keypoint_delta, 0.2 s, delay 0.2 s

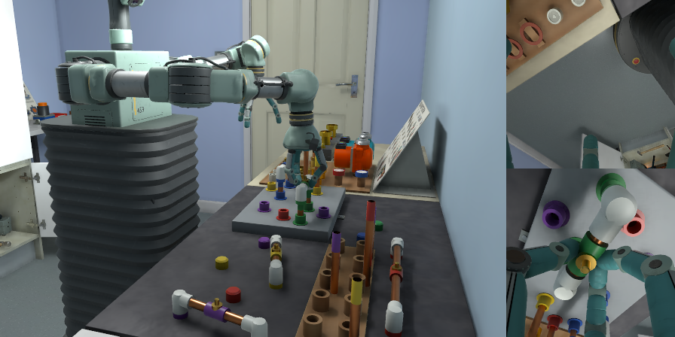R 127 320 1091, 5 100 -1, -95 5 30, 14, tips 0 -20 145, 6 11 142, -5 11 142. L 7 225 1535, 0 100 0, -34 0 -94, 142, tips 0 82 147, 71 -41 147, -71 -41 147. Base. Camera 441, 0 25 97, 100 0 0

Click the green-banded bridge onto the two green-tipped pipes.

R499498500488501504514500496t500514493i493492494m507492494 L499500501500499499500499499 B500500500
